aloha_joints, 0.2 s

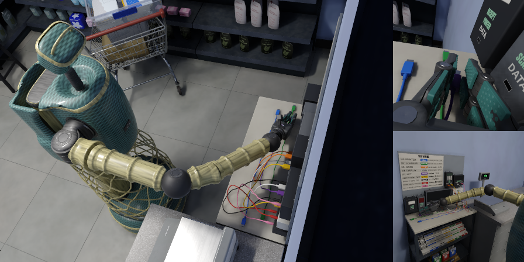R joints 92 7 67 67 3 -18 91, 918 317 51, 22 90 -37, 97 -23 0, 15. Torso joints 652. Base. Camera 1036 -681 1503, -31 46 -83, 92 35 -15
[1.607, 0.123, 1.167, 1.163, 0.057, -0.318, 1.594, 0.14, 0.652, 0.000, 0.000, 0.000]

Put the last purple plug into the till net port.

[1.769, 0.126, 1.012, 1.299, 0.112, -0.161, 1.744, 0.00, 0.652, 0.000, 0.000, 0.000]
